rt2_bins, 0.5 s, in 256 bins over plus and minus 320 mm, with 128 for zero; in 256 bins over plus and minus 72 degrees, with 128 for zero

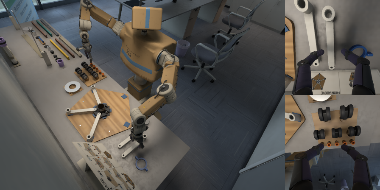R 301 -360 189, 0 0 -100, -13 -99 0, 47, tips 0 -32 146, 0 32 147. L 465 447 71, 0 0 -100, -2 100 0, 46, tips 0 32 146, 0 -31 147. Base. Camera 783 712 1067, -49 -42 -76, -72 69 9

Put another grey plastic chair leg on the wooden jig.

0 128 128 128 128 128 128 160 128 128 128 128 128 128 128 128 126 128 128 128 162 128 128 128 128 128 128 128 128 128
